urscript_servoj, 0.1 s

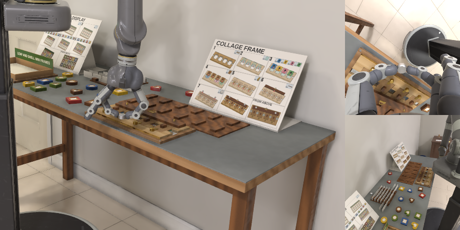R joints 43 47 4 133 -51 6 -153, 316 -213 73, -7 2 -100, -95 31 7, 20, tips 0 -24 157, 30 103 173, 0 19 159, -30 101 173. Torso joints 923. Base. Camera 106 -1559 539, 26 91 -32, 97 -25 6
servoj([0.7440, 0.8263, 0.0682, 2.3172, -0.8988, 0.1130, -2.6789])
rq_move(221)
set_thumb([0.000, -0.024, 0.157])
set_index([0.030, 0.103, 0.173])
set_middle([0.000, 0.019, 0.159])
set_ring([-0.030, 0.101, 0.173])
set_torso([0.923])
set_base([0.000, 0.000, 0.0000])

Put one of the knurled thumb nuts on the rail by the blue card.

servoj([0.7426, 0.8258, 0.0688, 2.3165, -0.8985, 0.1156, -2.6786])
rq_move(246)
set_thumb([0.000, -0.022, 0.156])
set_middle([0.000, 0.016, 0.158])
set_base([0.000, 0.000, 0.0960])
